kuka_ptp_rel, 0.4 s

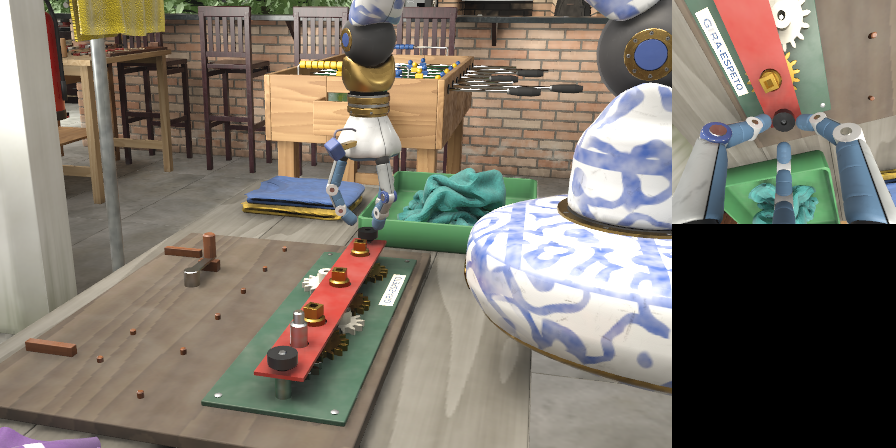R joints 14 33 -19 121 19 29 0, 394 -196 96, -2 -1 -100, 68 -73 0, 34, tips 0 -25 147, 21 12 147, -22 12 147. Torso joints 569. Base. Camera 170 784 397, 26 -92 -30, -96 -27 0

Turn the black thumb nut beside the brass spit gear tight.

PTP_REL {A1 9.79, A2 -1.49, A3 11.92, A4 0.90, A5 -14.13, A6 -2.52, A7 -35.75}
GRIP(34.0)
